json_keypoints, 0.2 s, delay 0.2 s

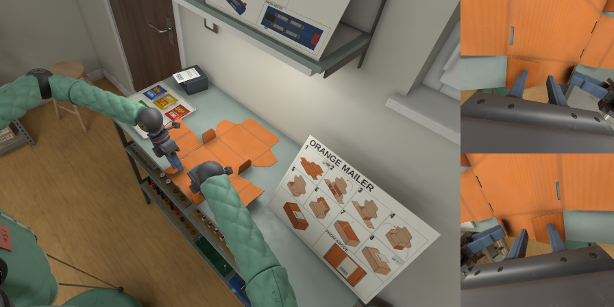R 658 -70 39, 6 47 -88, -1 -88 -48, 39. L 658 54 39, 7 -47 -88, 0 -88 47, 40. Base. Camera 334 -595 948, 43 47 -77, 74 -68 0
{"right": {"points": [650.0, -126.9, 144.5, 657.8, -43.8, 53.3, 657.4, -96.1, 25.0]}, "left": {"points": [649.7, 110.8, 144.3, 657.5, 27.8, 53.0, 657.7, 80.3, 24.7]}, "base": [0.0, 0.0, 0.000]}

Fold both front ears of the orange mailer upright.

{"right": {"points": [658.8, -124.4, 132.9, 658.3, -39.0, 43.6, 657.9, -90.7, 14.0]}, "left": {"points": [658.2, 109.7, 132.8, 657.8, 23.6, 44.0, 657.9, 75.4, 14.0]}, "base": [0.0, 0.1, 0.000]}
